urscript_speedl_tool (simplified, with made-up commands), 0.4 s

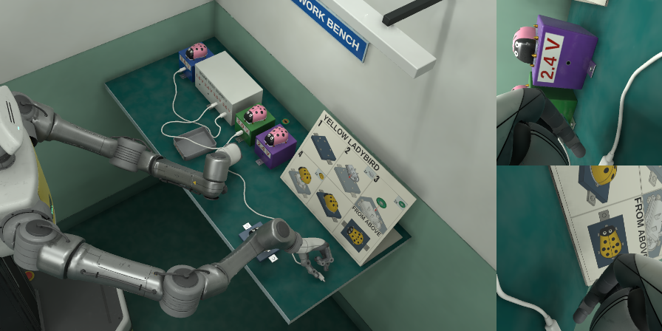R 317 1622 828, 39 77 -51, 80 -1 61, 11, tips 15 32 134, 16 70 135, 7 47 80, -11 43 71. L -2 1620 1250, -39 76 52, -80 0 -60, 11, tips 15 -31 134, 17 -70 136, 7 -47 80, -11 -44 71. Base. Camera 1661, 5 80 60, 100 -6 0

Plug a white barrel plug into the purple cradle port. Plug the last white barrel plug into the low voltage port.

right: speedl(in_tool([0.009, -0.001, 0.006, 0.00, 0.00, 0.00]), a=5)
right: rq_move(229)
right: set_thumb([0.000, 0.000, 0.000])
right: set_index([0.000, 0.000, 0.000])
right: set_middle([0.000, 0.000, 0.000])
right: set_ring([0.000, 0.000, 0.000])
left: speedl(in_tool([0.004, -0.001, 0.010, 0.00, 0.00, 0.00]), a=5)
left: rq_move(228)
left: set_thumb([0.000, 0.000, 0.000])
left: set_index([0.000, 0.000, 0.000])
left: set_middle([0.000, 0.000, 0.000])
left: set_ring([0.000, 0.000, 0.000])
set_base([0.000, 0.000, 0.000])
